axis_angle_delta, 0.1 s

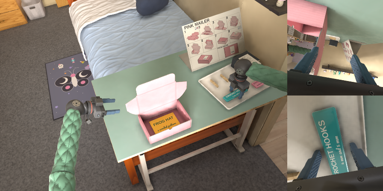R 839 -412 20, 0 0 -100, -99 -14 0, 62. L 949 276 155, 2 -90 -43, 100 3 0, 70. Base. Camera 123 327 1129, 64 -16 -75, -36 -93 -10

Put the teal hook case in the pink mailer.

right position: 0.0 0.1 0.0; rotation: 0.05 0.05 1.00 0.3
left position: 0.0 0.0 0.0
base: 0.0 0.0 0.0
